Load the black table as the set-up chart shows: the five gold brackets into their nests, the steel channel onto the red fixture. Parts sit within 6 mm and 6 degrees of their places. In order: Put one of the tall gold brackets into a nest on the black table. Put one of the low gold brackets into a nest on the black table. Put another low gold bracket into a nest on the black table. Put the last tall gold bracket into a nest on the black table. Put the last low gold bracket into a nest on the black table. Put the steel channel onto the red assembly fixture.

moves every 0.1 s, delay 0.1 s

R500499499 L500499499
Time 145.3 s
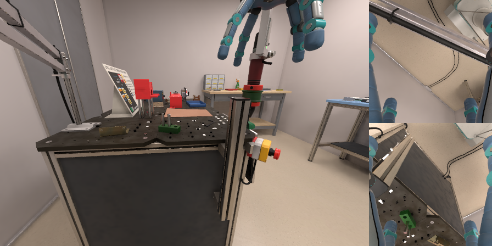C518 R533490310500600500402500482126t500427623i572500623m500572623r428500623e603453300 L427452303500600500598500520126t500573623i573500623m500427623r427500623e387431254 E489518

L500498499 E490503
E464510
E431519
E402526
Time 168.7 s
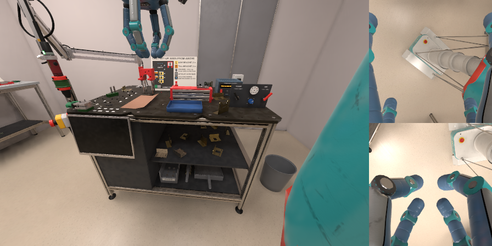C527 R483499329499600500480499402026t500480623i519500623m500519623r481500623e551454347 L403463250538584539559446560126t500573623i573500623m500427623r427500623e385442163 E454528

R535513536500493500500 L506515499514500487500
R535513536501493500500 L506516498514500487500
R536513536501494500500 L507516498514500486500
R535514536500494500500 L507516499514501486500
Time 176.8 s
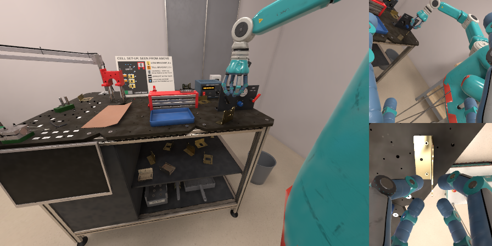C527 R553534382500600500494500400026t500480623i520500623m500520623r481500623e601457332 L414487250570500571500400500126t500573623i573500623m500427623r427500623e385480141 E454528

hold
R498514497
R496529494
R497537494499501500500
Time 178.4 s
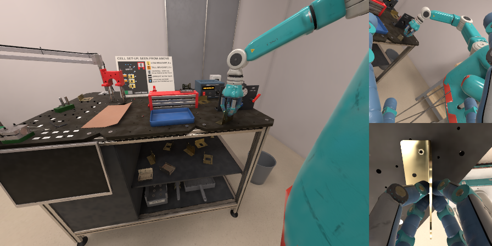C527 R552556380500600500493500400005t500490624i509500624m500509624r491500625e598466336 L414487250570500571500400500126t500573623i573500623m500427623r427500623e385480141 E454528

R500474500t500533471i458500454m500461455r540500454
R500457498501498500500t500531472i460500456m500462457r539500456
R501448496501495500500t500530473
R501448490500491500500
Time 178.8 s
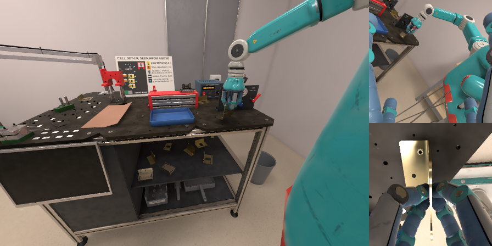C527 R552547380500600500494500400000t500494622i506500623m500507623r494500623e600462334 L414487250570500571500400500126t500573623i573500623m500427623r427500623e385480141 E454528

R502455477499487499500t500529474
R502465468500485499500
R502476466500487500500
R502486474500491500500
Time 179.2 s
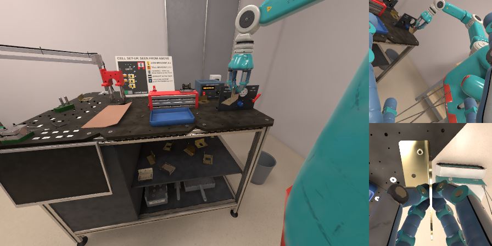C527 R552529373501600500508500400000t500494622i506500623m500507623r494500623e605452327 L414487250570500571500400500126t500573623i573500623m500427623r427500623e385480141 E454528

R501493487
R500497497499499500500
hold
hold
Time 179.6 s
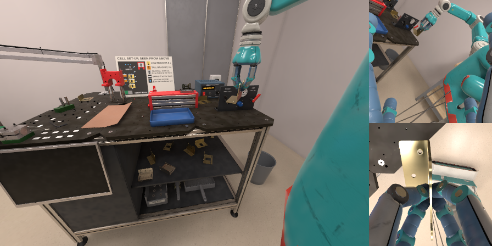C527 R552525365501600500519500402000t500494622i506500623m500507623r494500623e608448323 L414487250570500571500400500126t500573623i573500623m500427623r427500623e385480141 E454528

B501500501
B506500505
B514500511
B521500520
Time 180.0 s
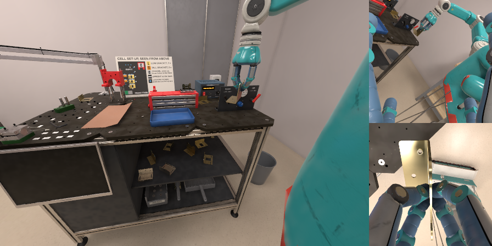C527 R552525365501600500519500402000t500494622i506500623m500507623r494500623e607449324 L414487250570500571500400500126t500573623i573500623m500427623r427500623e385480141 E454528

B528501528
R498499500i461500458m500462457r538500456 B536501535
L500499499 B543502539
R498499501500499500500 B549503543
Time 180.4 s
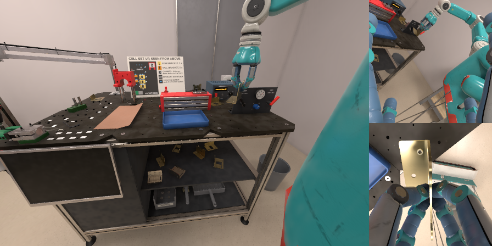C527 R552525365501600500519500402000t500494622i506500623m500507623r494500623e604449326 L414487250570500571500400500126t500573623i573500623m500427623r427500623e384480141 E454528

B555504548
L499499500 B560505549
B564506549
B568507549
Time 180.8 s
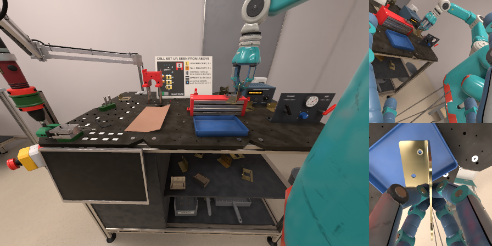C527 R552525365501600500520500402000t500494622i506500623m500507623r494500623e607449324 L414487250570500571500400500126t500573623i573500623m500427623r427500623e385480141 E454528

B571508548
B572509545
B572509541
B572509538
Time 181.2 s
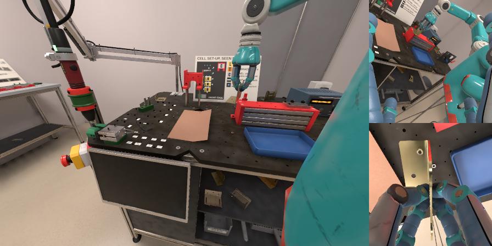C527 R552525365501600500520500402000t500494622i506500623m500507623r494500623e607449324 L414487250570500571500400500126t500573623i573500623m500427623r427500623e385480141 E454528

Rt500529475m500462456r539499455 B572510536
B570511535
B567511534
B563512530
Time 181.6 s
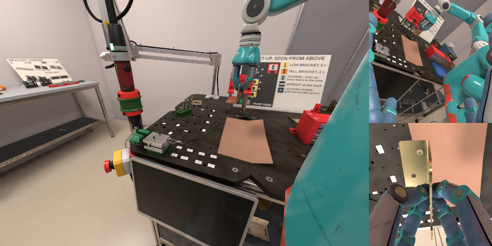C527 R552525365501600500520500402000t500494622i506500623m500507623r494500623e607449323 L414487250570500571500400500126t500573623i573500623m500427623r427500623e385480141 E454528

B559512525
B554513521
B548513517
R502497499 L501498500 B541514512
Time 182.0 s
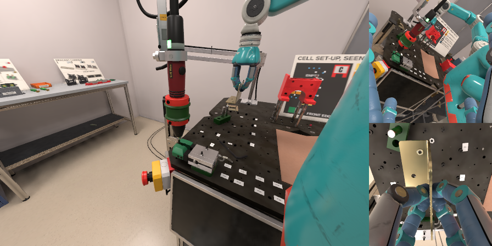C527 R552525365501600500520500402000t500494622i506500623m500507623r494500623e604449327 L414487250570500571500400500126t500573623i573500623m500427623r427500623e384480141 E454528

B535514507
B527515501
B519516496
B511516489
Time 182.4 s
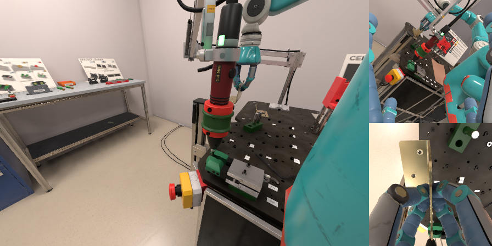C527 R552525365501600500520500402000t500494622i506500623m500507623r494500623e608448323 L414487250570500571500400500126t500573623i573500623m500427623r427500623e386480140 E454528

B504517483
hold
Rt500528476i461499459m501462455r539499454
hold
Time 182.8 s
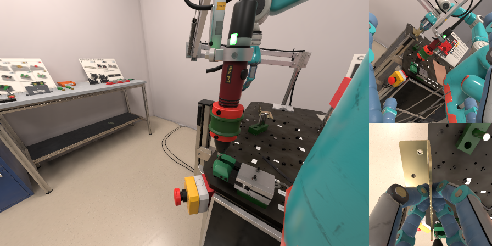C527 R552525365501600500520500402000t500494622i506500623m500507623r494500623e608448323 L414487250571500571500400500126t500573623i573500623m500427623r427500623e385480141 E454528

hold
hold
R501498500500485500500 B500500500
R501498499500469500500
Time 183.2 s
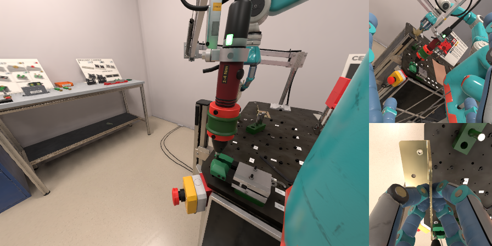C527 R552525365501600500520500402000t500494622i506500623m500507622r494500623e607448323 L414487250570500571500400500126t500573623i573500623m500427623r427500623e385480141 E454528

R499498500500463500500
R500498499500463501500 L501498498
R501497499500463501500
R500498500500463500500 L500498499
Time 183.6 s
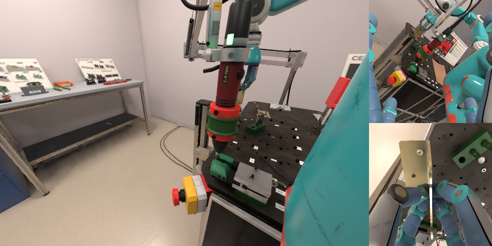C527 R552525365501600500564500423000t500494622i506500623m500507622r494500623e607448324 L414487250570500571500400500126t500573623i573500623m500427623r427500623e385481141 E454528

R499498500499463500500
R500499497499464500500
R501505486500471500500
R502513474500478500500
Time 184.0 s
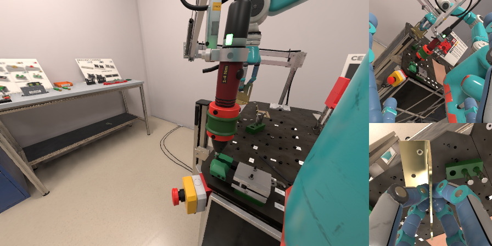C527 R552525365501600500594499467000t500494622i506500623m500507622r494500623e607448324 L414487250570500571500400500126t500573623i573500623m500427623r427500623e385480141 E454528

R502519469500482499500
R502522470500482499500i461499459m501462454r539499453
R502527477499482499500i461499460m501462454r539499453
R502531485499483500500
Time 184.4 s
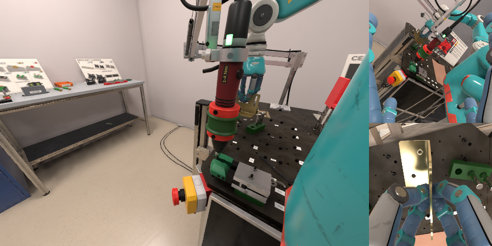C527 R552533353502600501600498497000t500494622i506500623m500507622r494500623e609447322 L414487250570500571500400500126t500573623i573500623m500427623r427500623e385480141 E454528

R502533492499489500500
R501529497500495500500
R501516499 L501499500
R501504500
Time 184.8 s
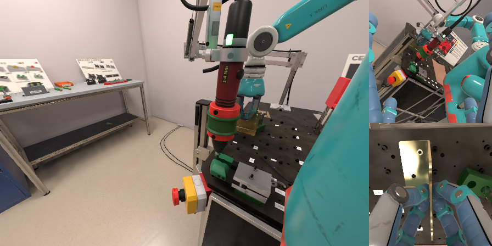C527 R553547349503600500599497515000t500494622i506500623m500507622r494500623e607452326 L414487250570500571500400500126t500573623i573500623m500427623r427500623e385480141 E454528

R501498500
Rt501528477i461499460m501462454r539499453
R500499500t501528477i461499460m501462454r539499453 L500498500
R499504500501500499500t501528477i461499460m501462454r539499453
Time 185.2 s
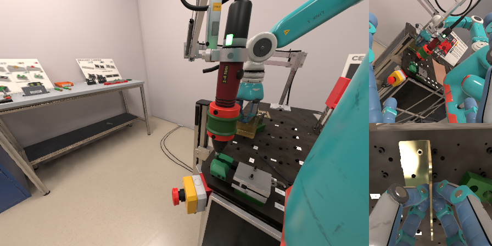C527 R553549349503600500599497515000t500494622i506500623m500507622r494500623e607453326 L414487250570500571500400500126t500573623i573500623m500427623r427500623e385481141 E454528

R499509500t501528477i461499460m501462453r539499452
R499511499t501528477i461499460m501462453r539499452
R500511500t501528477i461499460m501462453r539499452
R500508500t501528477i461499460m501462453r539499452
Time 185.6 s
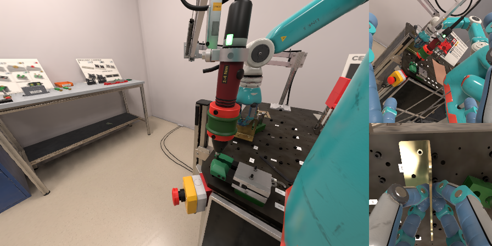C527 R552553349504600501599496515000t500494622i506500623m500507622r494500623e606456328 L414487250570500571500400500126t500573623i573500623m500427623r427500623e385480141 E454528

R500505500t501522484i468499473m501467468r534499467
R501502500501500500500t500508495i487499492m501486491r514499491
R501501501t500499500i501500500m500501500r499500500
Rt500498500i502500500m500502500r498500500
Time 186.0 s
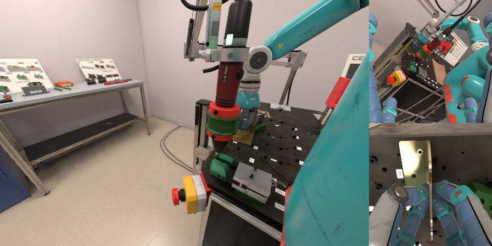C527 R552556349504600501599496515000t500494622i506500623m500507623r494500623e605458329 L414487250570500571500400500126t500573623i573500623m500427623r427500623e385481141 E454528

R501499500t500497500i503500500m500503500r497500500
Rt500496499i503500499m500503499r496500499
Rt500489500i512500500m500511500r488500500
Rt500487500i513500500m500513500r487500500
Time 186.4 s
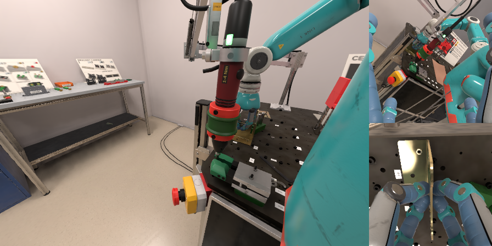C527 R553556350504600502599496515007t500490623i510500623m500510623r490500623e605458329 L414487250570500571500400500126t500573623i573500623m500427623r427500623e385481141 E454528

Rt500492500i509500500m500509500r491500500
Rt500498500i503500500m500503500r497500500
R500493500t500495500i506500500m500506500r494500500
R500476500t500487500i514500500m500513500r487500500
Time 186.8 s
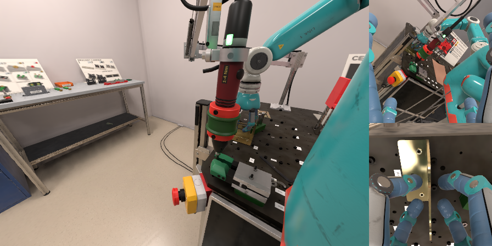C527 R553556350504600502599496515028t500479623i520500623m500520623r479500623e605458329 L414487250570500571500400500126t500573623i573500623m500427623r427500623e385481141 E454528

R504462504500503500500t500480500i521500500m500521500r479500500
R515462515500510501500
R525470526499516502500t500490500i511500500m500511500r489500500
R532481535499519502500
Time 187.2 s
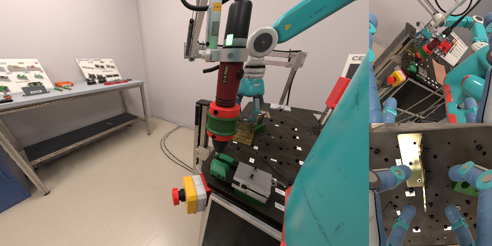C527 R555544353503600502600496508061t500462623i537500623m500537623r463500623e608450324 L414487250570500571500400500126t500573623i573500623m500427623r427500623e385481141 E454528

R533491536499518502500
R527500529500515502500
R519504520500511501500
R510503509
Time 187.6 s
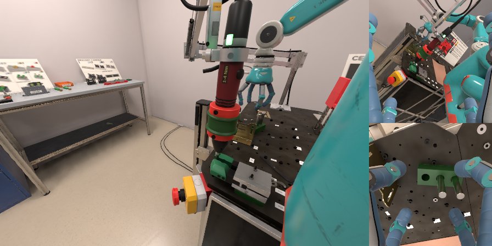C527 R568540366500600500599500483069t500458623i541500623m500541623r459500623e609447321 L414487250570500571500400500126t500573623i573500623m500427623r427500623e385481141 E454528

hold
hold
R507510488501501500500
R514524478502501500500
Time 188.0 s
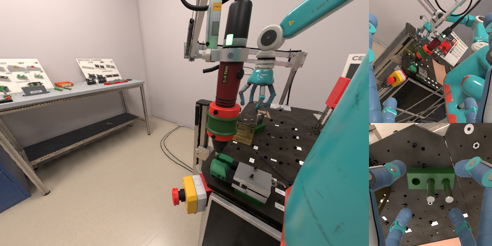C527 R571541369500600499598500478069t500458623i541500623m500541623r459500623e609447321 L414487250570500571500400500126t500573623i573500623m500427623r427500623e385481141 E454528

R513536481
R507541491
R503538497
R501529500
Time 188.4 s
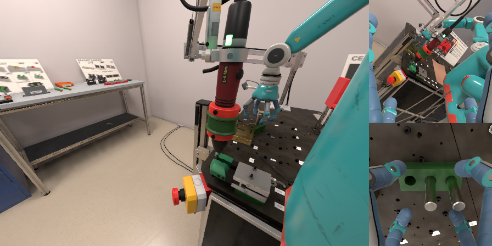C527 R575556362500600501597500478070t500458623i541500623m500541623r459500623e609450323 L414487250570500571500400500126t500573623i573500623m500427623r427500623e385481141 E454528

R500515499
hold
hold
Rt500504500i496500500m500496500r504500500
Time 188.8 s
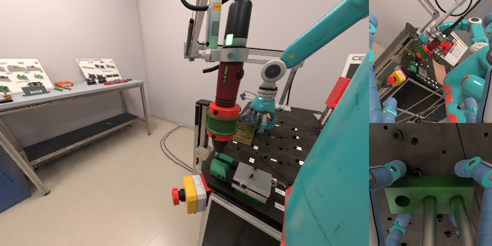C527 R575564362500600501597500478070t500458623i541500623m500541623r459500623e608455326 L414487250570500571500400500126t500573623i573500623m500427623r427500623e385480141 E454528

Rt500512500i488500500m500488500r512500500
hold
Rt500506500i495500500m500495500r505500500
Rt500504499i492500498m500493498r508500498
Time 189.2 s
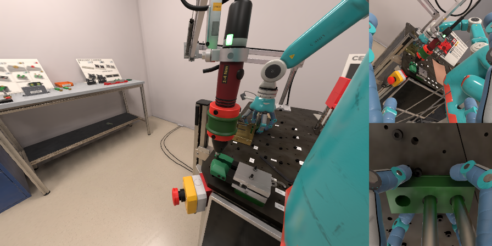C527 R575564362500600501597500478057t500465623i536500623m500535623r464500623e608455326 L414487250570500571500400500126t500573623i573500623m500427623r427500623e385480141 E454528

Rt500510497i484500495m500484495r516500495
Rt500517494i475500490m500476490r525500490
Rm500477491
Rr522500491
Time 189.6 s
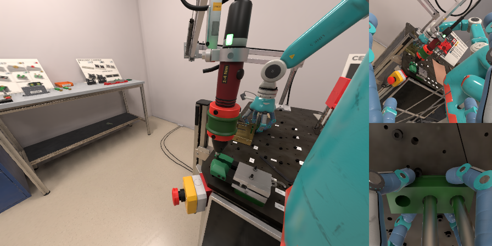C527 R575564362500600501597500478046t500470622i530500623m500530622r470500622e608455326 L414487250570500571500400500126t500573623i573500623m500427623r427500623e385480141 E454528

hold
hold
R504489502
R508482504
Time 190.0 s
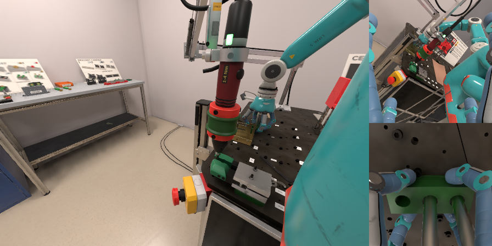C527 R575564362500600501597500478046t500470622i530500622m500529622r471500622e608455326 L414487250570500571500400500126t500573623i573500623m500427623r427500623e385481141 E454528

R518486508
R525496511
R520506510
R509511505
